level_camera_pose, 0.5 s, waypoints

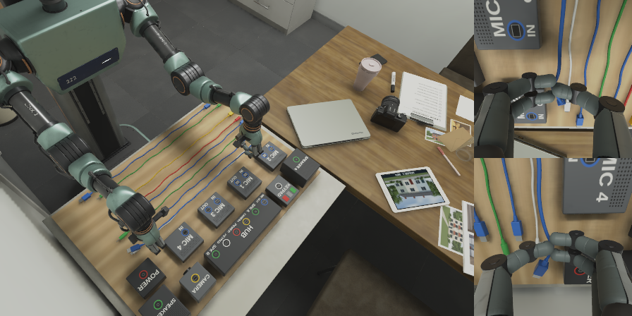R -186 938 279, 0 100 0, 77 0 -64, 0, tips 0 -8 130, 12 4 131, -12 4 130. L 116 937 622, 2 100 -1, -70 2 71, 0, tips 0 8 130, 12 -5 131, -12 -4 131. Base. Camera 1006, 7 84 53, 100 -8 0
R454734320500600500577500436000t500500500i500500500m500500500 L529734405502600499430502571000t500500500i500500500m500500500 B500500500

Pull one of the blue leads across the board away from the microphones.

R453724323519597485583476450000t500505497i500495498m500496498 L527724408520596482443526578000t500494496i500505497m500505497
